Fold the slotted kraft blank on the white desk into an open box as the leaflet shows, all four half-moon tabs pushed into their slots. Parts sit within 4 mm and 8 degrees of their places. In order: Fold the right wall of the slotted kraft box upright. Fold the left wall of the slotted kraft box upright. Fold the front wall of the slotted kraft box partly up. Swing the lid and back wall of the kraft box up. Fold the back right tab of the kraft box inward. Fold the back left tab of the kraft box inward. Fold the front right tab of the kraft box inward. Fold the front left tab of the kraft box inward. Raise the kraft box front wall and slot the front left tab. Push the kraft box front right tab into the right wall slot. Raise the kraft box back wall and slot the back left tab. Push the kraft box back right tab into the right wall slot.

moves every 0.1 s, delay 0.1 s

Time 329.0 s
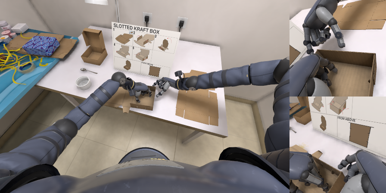C558 R517642351427563474479517596052t515500625i515592626m507544574r490540566l478539559e606557307 L498653341511597479414499449041t513488624i514408626m507457574r490459566l479461560e420612280 E495558

R492478497506492493500i500502500 L478477496505495493500t503500500i501505500r500500499
R489481494507492493500 L464477492508491490500t503491500i501514501m500500497r500500497l500500498
R488485493507492492500 L456482488509490488500t501503500i500503500m499500500r499500500l500500501
R487489493506492492500 L453489485508490488500i500497499m500500501l500500501
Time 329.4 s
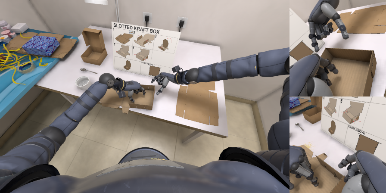C558 R514633349438573472470510595055t515499625i515595626m507544574r490540566l478539559e606548308 L488644338523597489419512442037t515488624i515415626m506456572r490459565l479461559e410613273 E495558

R485493493506492493500 L452495483508491489500i500495499m500500502l500500501
R485496492506492493500 L451499480508491490500
R485499491506492493500 L452503479508491490500
R484502491507492493500 L453508478508491489500t500501500
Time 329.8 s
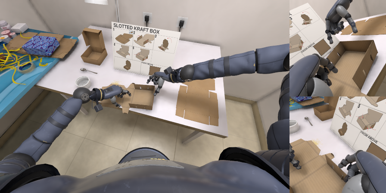C558 R509631346450582473459506591055t515499625i515595626m507544574r490540566l478539559e604547309 L467642331539592505432532434047t515496624i515410625m506457574r490460566l479461560e392611250 E495558

R484507490507492492500 L454512478508491489500
R485511492506492492500 L455516479508491489500
R486514492506492493500 L457521481508491489500e517509448
R487518493507492493500 L461526483508490489500
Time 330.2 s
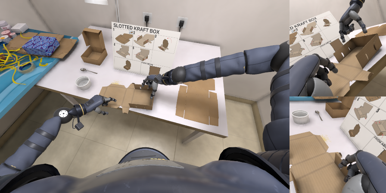C558 R502635342464590476449502586055t515499625i515595626m507544574r490540566l478539559e599550312 L448647322552583521447550431048t515497624i515410625m506457574r490460566l479461560e384606226 E495558

R489522494507492493500 L468530485509490489500
R492526495506492493500 L476533489509490489500
R494530496506492493500 L486537495509490489500
R496531498506494493500 L494535502507491490500
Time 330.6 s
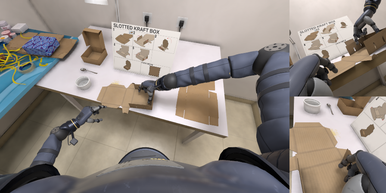C558 R498647340478596482437500578055t515499625i515595626m507544574r490540566l478539559e591558316 L435661318561567542470569434048t515497624i515410625m506457574r490460566l479461560e407619211 E495558

R498527499 L501524512
R500519500 L503513516501499499500
R501510500
Rt499506501i500496501 L501502502
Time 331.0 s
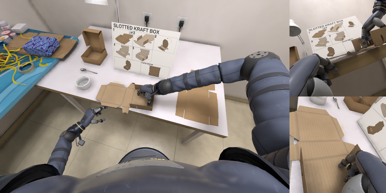C558 R497653340481597484435500576057t516497624i515595626m507544574r490540566l478539559e589563317 L436668323562563547477572435048t515497624i515410625m506457574r490460566l479461560e413624217 E495558

Rt500511501i501491501m500500497r500500497l501500497 L500501501
R502510498500500500500t500513501i501489501
Rt500516501i501487501m500500497r500500497
Rt499515501i500488501m500500497r500500497l501500498
